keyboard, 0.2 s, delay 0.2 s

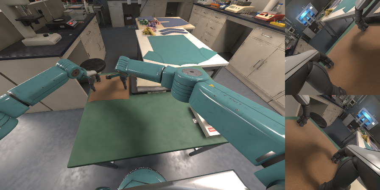R -119 443 479, 0 100 0, -19 0 98, 74, tips 15 2 124, 21 91 125, 4 92 125. L -308 442 462, -1 100 0, -1 0 -100, 75, tips 15 -2 124, 21 -92 125, 4 -92 125. Base. Head -8 50. Camera 1262, 0 77 64, 100 0 0

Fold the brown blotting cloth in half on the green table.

R> f3 L> f3
